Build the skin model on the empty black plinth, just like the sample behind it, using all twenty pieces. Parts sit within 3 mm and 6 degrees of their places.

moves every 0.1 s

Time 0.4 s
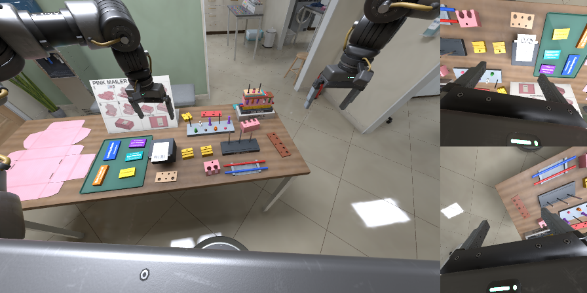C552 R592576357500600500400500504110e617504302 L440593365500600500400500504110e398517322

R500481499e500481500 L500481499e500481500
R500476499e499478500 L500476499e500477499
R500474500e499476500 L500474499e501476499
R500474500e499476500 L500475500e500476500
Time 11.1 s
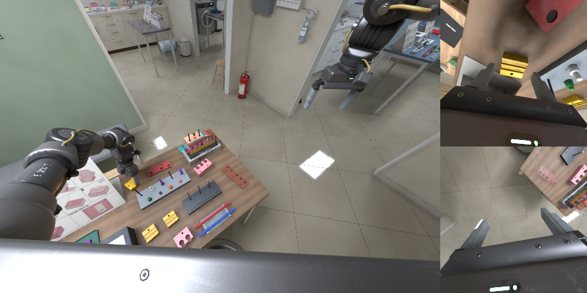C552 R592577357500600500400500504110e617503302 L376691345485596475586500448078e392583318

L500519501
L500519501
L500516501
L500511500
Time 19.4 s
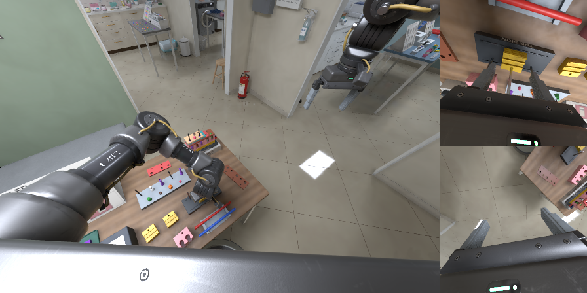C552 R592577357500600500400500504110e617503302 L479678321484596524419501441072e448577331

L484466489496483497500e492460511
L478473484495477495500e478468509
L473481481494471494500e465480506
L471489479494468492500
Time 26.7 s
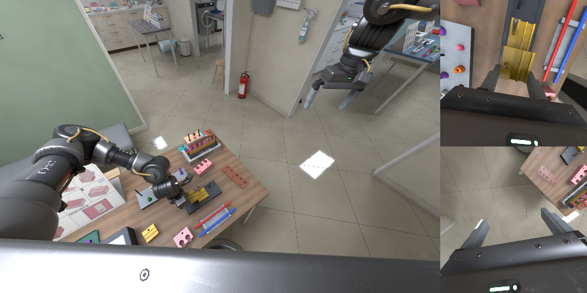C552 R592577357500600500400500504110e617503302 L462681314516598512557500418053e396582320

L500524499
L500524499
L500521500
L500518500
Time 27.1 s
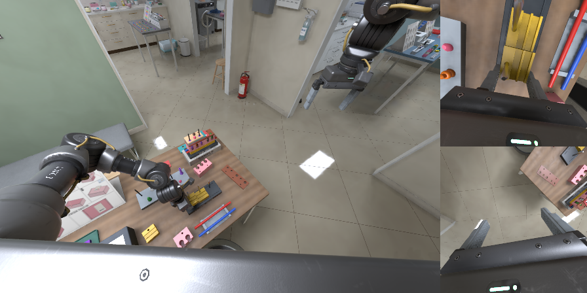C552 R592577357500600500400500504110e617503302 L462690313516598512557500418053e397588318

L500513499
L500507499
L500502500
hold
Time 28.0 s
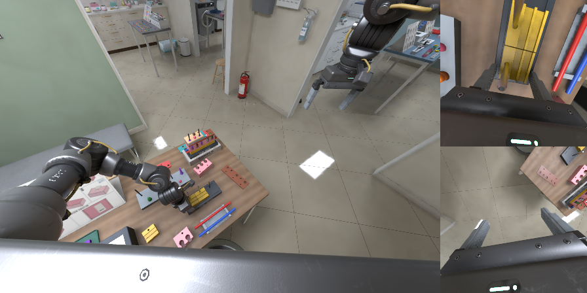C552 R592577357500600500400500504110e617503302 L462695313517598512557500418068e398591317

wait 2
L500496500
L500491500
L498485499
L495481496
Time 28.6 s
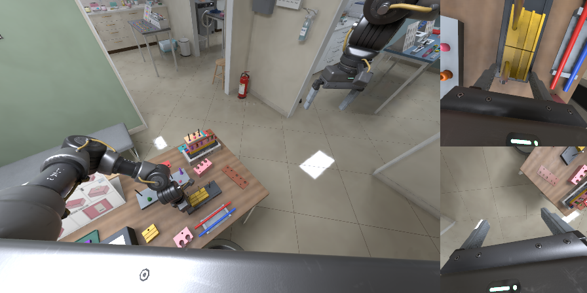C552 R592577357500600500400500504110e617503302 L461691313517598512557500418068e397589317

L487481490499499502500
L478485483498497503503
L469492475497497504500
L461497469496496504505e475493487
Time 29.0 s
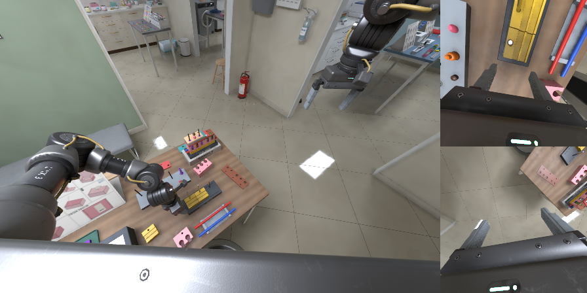C552 R592577357500600500400500504110e617503302 L453685307513599510560500420070e390585315

L457501466496496505500e471497481
L455502465496496505500e465504470
L455503464496496505500e464504466
L457504465496496505500
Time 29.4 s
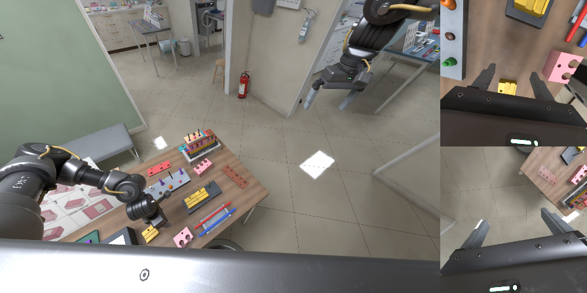C552 R592577357500600500400500504110e617503302 L435686292506600505564500423073e376585305

L463505470496496504500
L470506475497497503500e477500473
L480506484498498502500e484503478
L488506490498499502500e490505484
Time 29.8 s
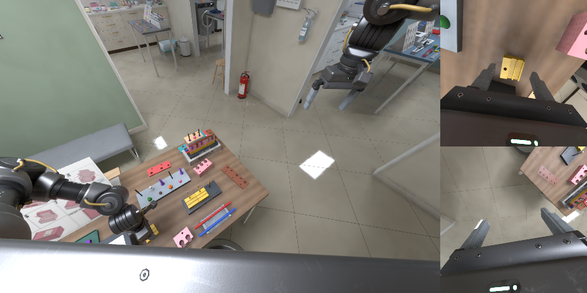C552 R592577357500600500400500504110e617503302 L422688282501600501568500426073e367585294

L495505497e497504493
hold
hold
L501500500
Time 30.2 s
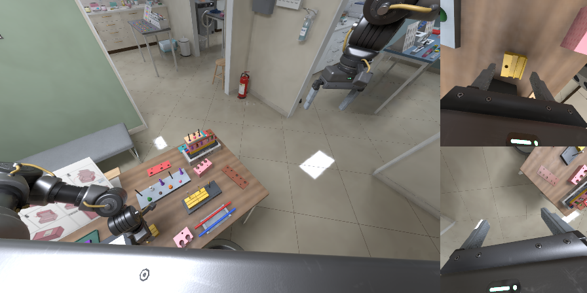C552 R592577357500600500400500504110e617503302 L420689281500600500568500427073e366586292

hold
hold
hold
L500505500
L500510500
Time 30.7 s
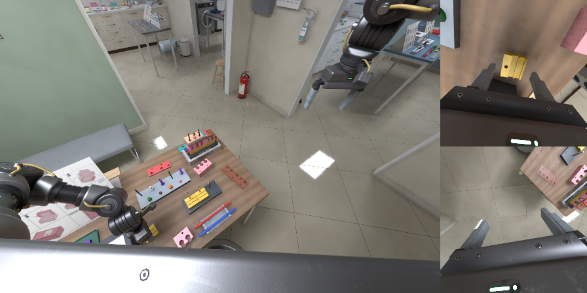C552 R592577357500600500400500504110e617503302 L421690281500600500568500427073e366586292

L500515500
L500519500
L500519500
L500516499
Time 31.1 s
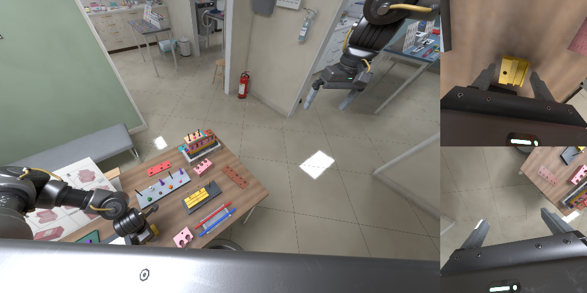C552 R592577357500600500400500504110e617503302 L421698281500600499568500426073e368590291

L500511500
L500506500
L500502500
hold
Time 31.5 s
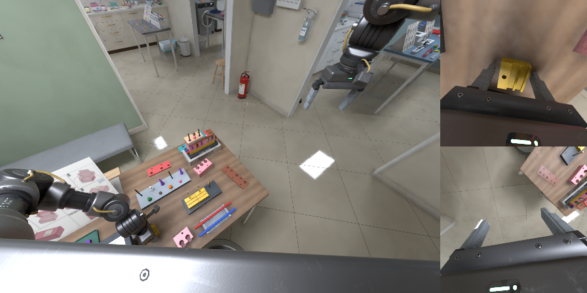C552 R592577357500600500400500504110e617503302 L421701281500600500568500427073e369592290

L500500500
L500500500500500500470
hold
hold
hold
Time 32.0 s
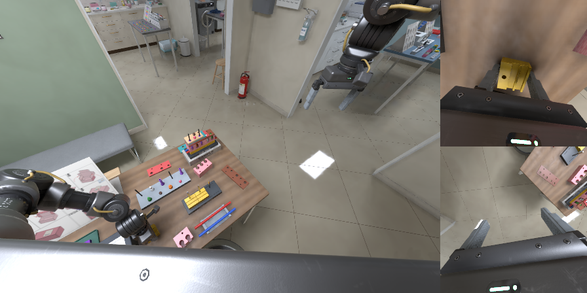C552 R592577357500600500400500504110e617503302 L421701281500600500568500427053e369592290

hold
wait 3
L500496500
L501491501
L506483505
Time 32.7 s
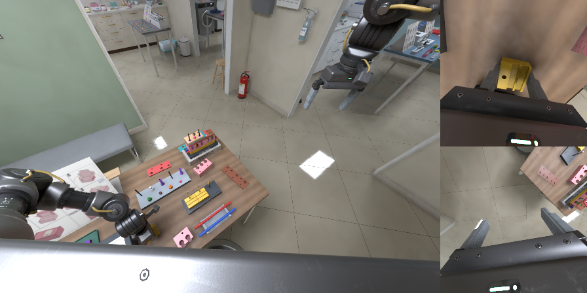C552 R592577357500600500400500504110e617503302 L421699281500600500568500426053e368591290

L513476509
L522470516500501500500e516490528
L529468521500502500500e527489539
L534467526500502501500
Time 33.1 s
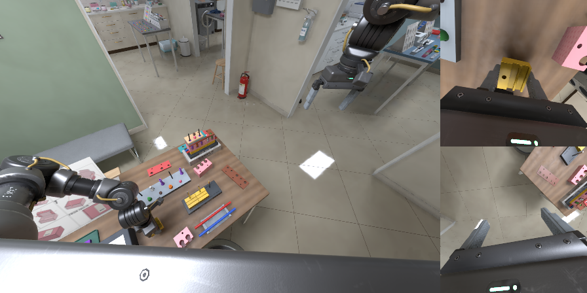C551 R592577357500600500400500504110e618503303 L427689286501600500567500426053e374587301

L537467528500502501500
L538467529500502501500
L539467529499502501500
L540468529499502500500
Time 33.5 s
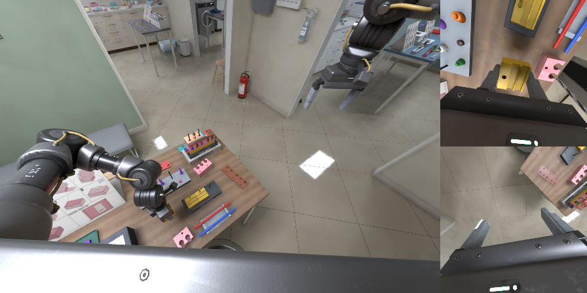C552 R592576357500600500400500504110e617503302 L445673299500600500565500424053e392580318

L539471529500503500500
L541477531
L543483532500502500500e546473524
L545490534500503500500e548474521
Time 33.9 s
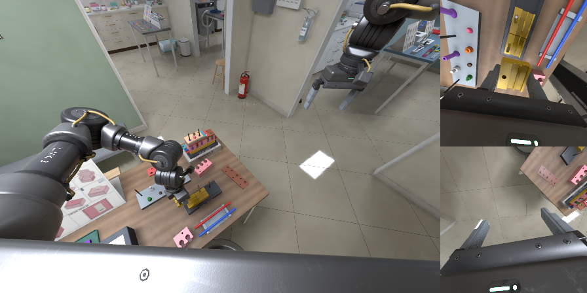C552 R592576357500600500400500504110e617503302 L462664312500600500562500422053e409570330

L546495535500503500500e545483515
L546500534500503500500
L544502533
L539507529501502500500
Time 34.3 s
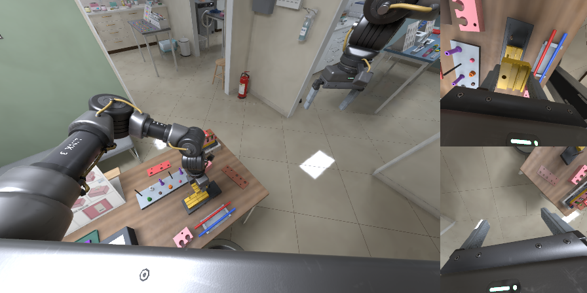C552 R592577357500600500400500504110e617503302 L481663326499600499559500419053e428566334

L531512523501502500500
L520514515
L511514509
L503510503
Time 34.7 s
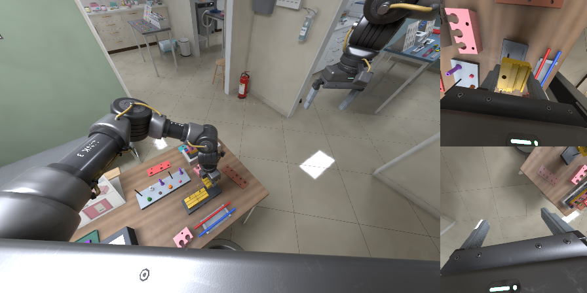C552 R592577357500600500400500504110e617503302 L490668333499600500558500418053e438569334

L500506501
hold
hold
hold
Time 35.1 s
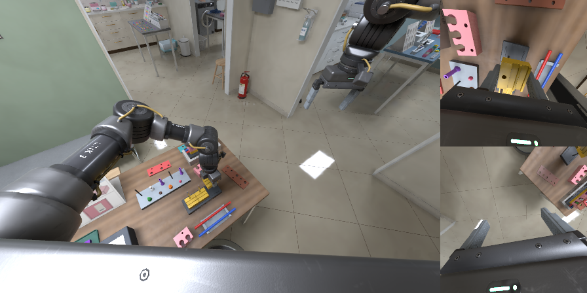C552 R592577357500600500400500504110e617503302 L491670334499600500558500418053e439571334

L500504500
L500509500
L499512499
L499512499
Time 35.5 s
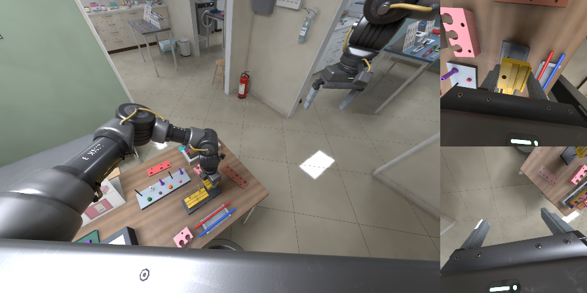C552 R592577357500600500400500504110e617503302 L490674334499600500557500418053e439573333

L500512500
L501513500
L500517499
L500521500500500500500
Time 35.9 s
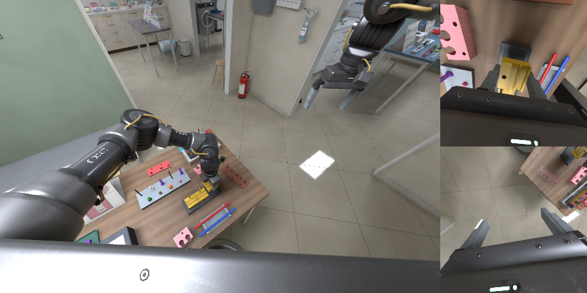C552 R592577357500600500400500504110e617503302 L491680334499600500557500418053e440577332

L500524500
L500525500
L500525500
L500522500
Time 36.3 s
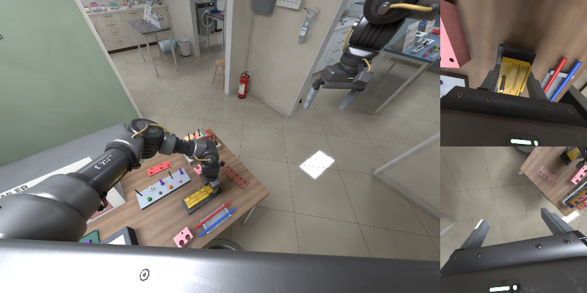C552 R592577357500600500400500504110e617503302 L491691334499600500557500418053e442584329

L500517499
L500510500
L500505500
hold
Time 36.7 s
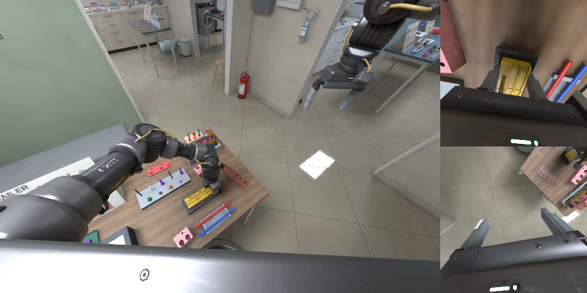C552 R592577357500600500400500504110e617503302 L491695334499600500557500418053e443588328

hold
L500500500500500500515
hold
hold
hold
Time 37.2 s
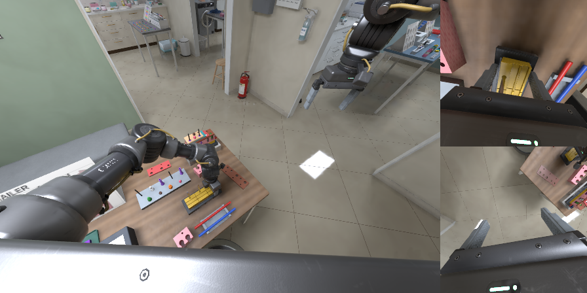C552 R592577357500600500400500504110e617503302 L491695334500600500557500418068e443588328

hold
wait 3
L499496500
L499491500
L500483500
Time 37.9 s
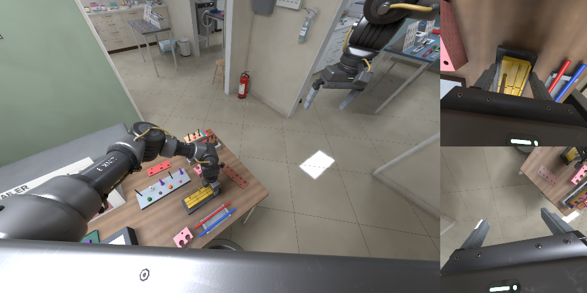C552 R592577357500600500400500504110e617503302 L491693334499600500557500418068e443587328

L500476499
L500469500
L500465499499500500495
L502466495
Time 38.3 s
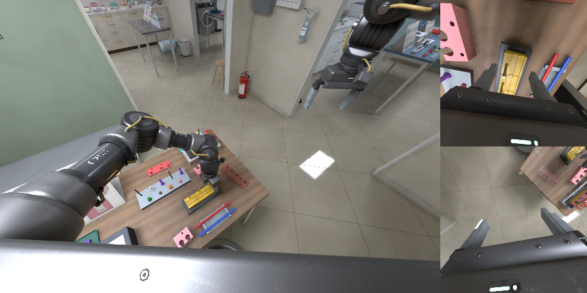C552 R592577357500600500400500504110e617503302 L491679333500600500557500418068e440579331

L504471490500500500483e501480506
L508481480
L512492470500500500480
L516506460
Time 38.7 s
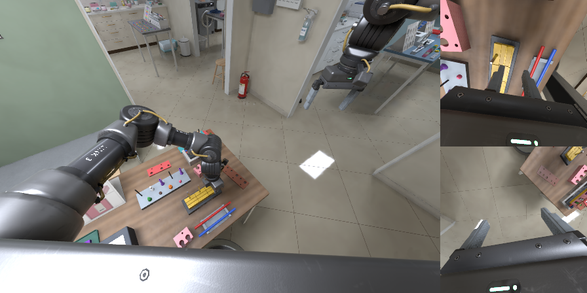C552 R592577357500600500400500504110e617503302 L494673326500600500558500418037e441574333

L518516456500500500488
L519523454
L518526456
L516527461
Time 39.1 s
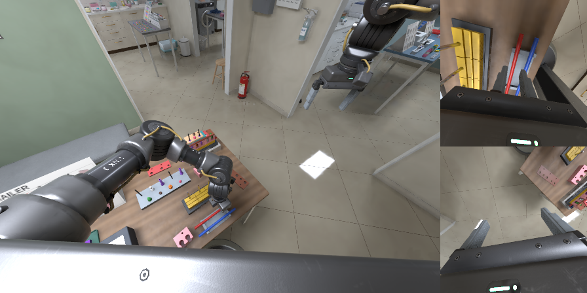C552 R592577357500600500400500504110e617503302 L501682307500600500558500418025e451585328

L513524468
L508519479
L505513488
L502508495
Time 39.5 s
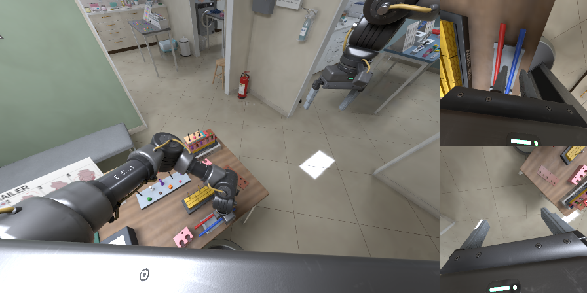C552 R592577357500600500400500504110e617503302 L506690297500600500558500418025e457593323

L500504499
hold
hold
hold
L500505499
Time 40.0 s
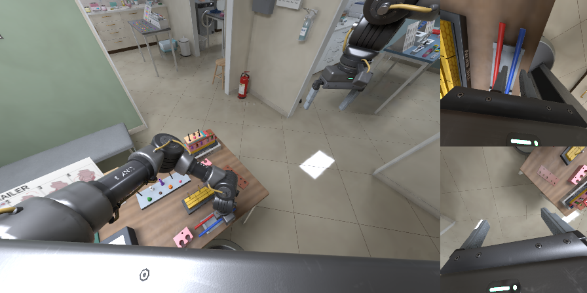C552 R592577357500600500400500504110e617503302 L506691297500600500558500418025e457594322

L499511499
L499517500
L499519500
L500515500
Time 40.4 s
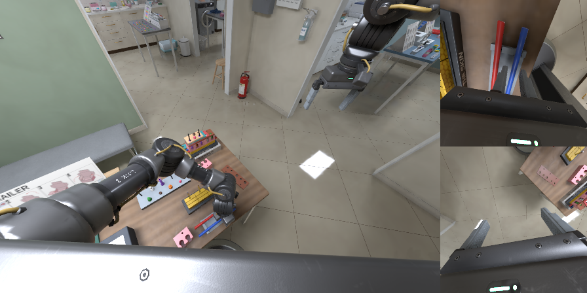C552 R592577357500600500400500504110e617503302 L505697297500600500558500418025e457598320

L500509500
hold
hold
hold
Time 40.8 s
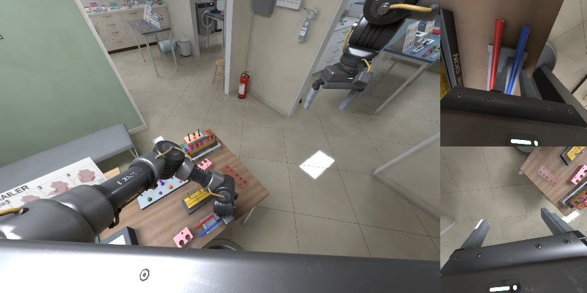C552 R592577357500600500400500504110e617503302 L505700297500600500558500418025e457599319

L500500500500500500475
hold
hold
hold
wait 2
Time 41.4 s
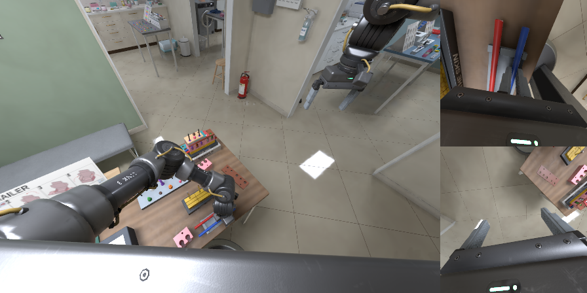C552 R592577357500600500400500504110e617503302 L505700297500600500558500418011e457599319

L499496500
L499491501
L496483506
L492476511
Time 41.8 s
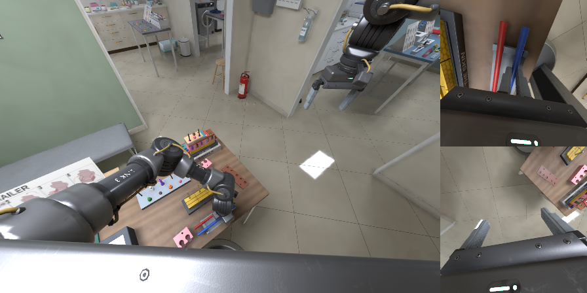C552 R592577357500600500400500504110e617503302 L505696298500600500558500418011e456597321

L486470520
L481466527e479468520
L477465532
L475464535
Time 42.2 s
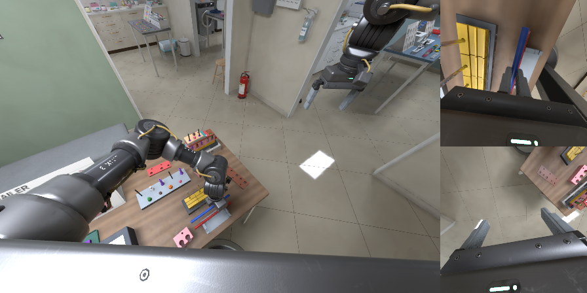C552 R592577357500600500400500504110e617503302 L497682308500600500557500418011e447584329

L474466536
L475467535
L478474532
L481484527
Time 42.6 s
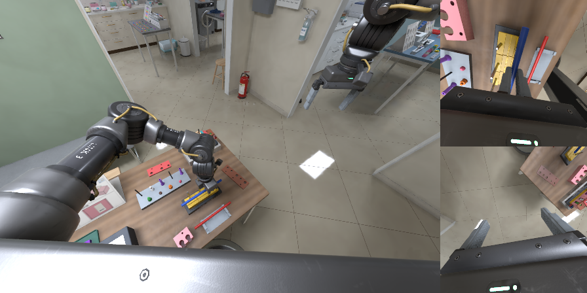C552 R592577357500600500400500504110e617503302 L486668324500600500557500418011e435571333

L487500519
L492513512
L496524505
L498529502
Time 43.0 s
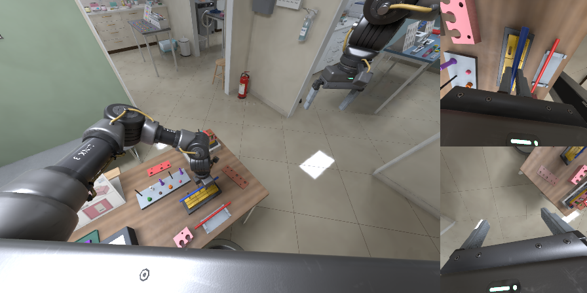C552 R592577357500600500400500504110e617503302 L483675329500600500558500418011e431573333

L500529500
L500526499
L500520499
L500514500
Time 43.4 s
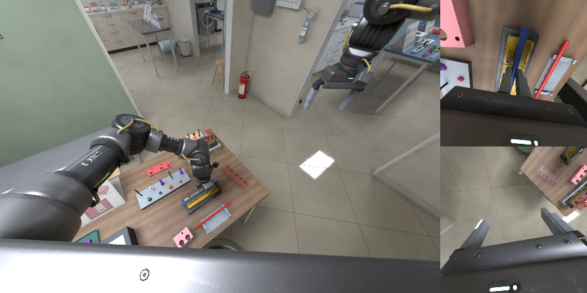C552 R592577357500600500400500504110e617503302 L483685329500600500558500418011e432581331

L500508500
L500504500
hold
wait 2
L500501500
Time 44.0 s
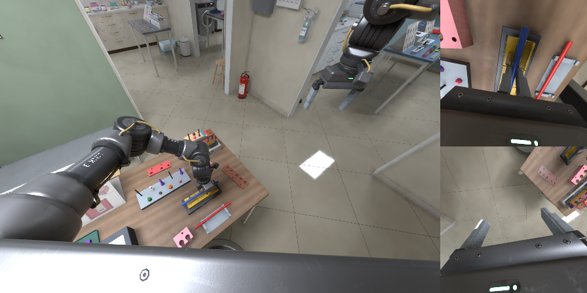C552 R592577357500600500400500504110e617503302 L483686329500600500557500418011e433582330

L500504500
L500507499
L500508499
L500507500
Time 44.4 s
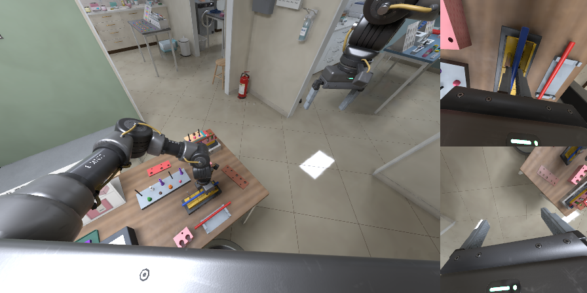C552 R592577357500600500400500504110e617503302 L483689329500600500557500418011e433584329

L500506500
hold
hold
hold
L500500500500500500514
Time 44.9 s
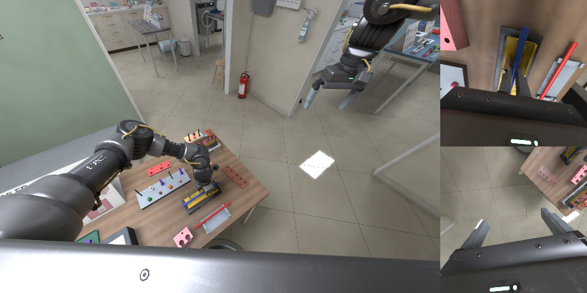C552 R592577357500600500400500504110e617503302 L483690329500600500557500418011e433585329

L500500500500500500509
hold
hold
hold
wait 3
